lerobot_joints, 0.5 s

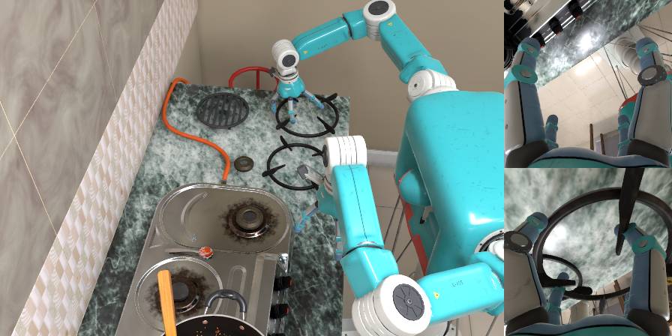R joints 32 93 -46 96 -84 81 22, 345 -550 80, -16 2 -99, -97 18 16, 126, tips 0 -64 123, 48 0 126, 0 88 115, -48 0 126. L joints 102 51 -60 113 -65 101 -2, 347 120 340, 0 0 -100, 0 -100 0, 126, tips 0 73 123, 73 0 123, 0 -73 123, -73 0 123. Torso joints 458. Base. Camera 549 844 1299, -3 -68 -73, -100 6 -1
{"right_j1.pos": 31.7, "right_j2.pos": 92.9, "right_j3.pos": -46.0, "right_j4.pos": 96.3, "right_j5.pos": -83.6, "right_j6.pos": 81.5, "right_j7.pos": 22.4, "right_grip.pos": 100, "right_thumb_x.pos": 0.0, "right_thumb_y.pos": -64.4, "right_thumb_z.pos": 123.1, "right_index_x.pos": 48.4, "right_index_y.pos": 0.0, "right_index_z.pos": 126.1, "right_middle_x.pos": 0.0, "right_middle_y.pos": 88.0, "right_middle_z.pos": 114.8, "right_ring_x.pos": -47.6, "right_ring_y.pos": 0.0, "right_ring_z.pos": 126.3, "left_j1.pos": 101.7, "left_j2.pos": 50.9, "left_j3.pos": -59.7, "left_j4.pos": 112.8, "left_j5.pos": -65.0, "left_j6.pos": 101.1, "left_j7.pos": -1.5, "left_grip.pos": 100, "left_thumb_x.pos": 0.0, "left_thumb_y.pos": 72.7, "left_thumb_z.pos": 123.1, "left_index_x.pos": 72.8, "left_index_y.pos": 0.0, "left_index_z.pos": 123.1, "left_middle_x.pos": 0.0, "left_middle_y.pos": -72.8, "left_middle_z.pos": 123.1, "left_ring_x.pos": -72.8, "left_ring_y.pos": 0.0, "left_ring_z.pos": 123.1, "t1.pos": 458.0, "forward.pos": 0.0, "left.pos": 0.0, "turn_left.pos": 0.0}

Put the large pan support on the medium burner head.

{"right_j1.pos": 40.0, "right_j2.pos": 85.3, "right_j3.pos": -45.8, "right_j4.pos": 99.8, "right_j5.pos": -86.6, "right_j6.pos": 89.3, "right_j7.pos": 33.9, "right_grip.pos": 98, "right_thumb_x.pos": 0.0, "right_thumb_y.pos": -54.9, "right_thumb_z.pos": 124.6, "right_index_x.pos": 29.9, "right_index_y.pos": 0.0, "right_index_z.pos": 125.0, "right_middle_x.pos": 0.0, "right_middle_y.pos": 87.4, "right_middle_z.pos": 115.0, "right_ring_x.pos": -29.1, "right_ring_y.pos": 0.0, "right_ring_z.pos": 124.9, "left_j1.pos": 101.7, "left_j2.pos": 50.9, "left_j3.pos": -59.7, "left_j4.pos": 112.9, "left_j5.pos": -65.0, "left_j6.pos": 101.1, "left_j7.pos": -1.5, "left_grip.pos": 100, "left_thumb_x.pos": 0.0, "left_thumb_y.pos": 72.7, "left_thumb_z.pos": 123.1, "left_index_x.pos": 72.8, "left_index_y.pos": 0.0, "left_index_z.pos": 123.1, "left_middle_x.pos": 0.0, "left_middle_y.pos": -72.8, "left_middle_z.pos": 123.1, "left_ring_x.pos": -72.8, "left_ring_y.pos": 0.0, "left_ring_z.pos": 123.1, "t1.pos": 458.1, "forward.pos": 0.0, "left.pos": 0.0, "turn_left.pos": 0.0}
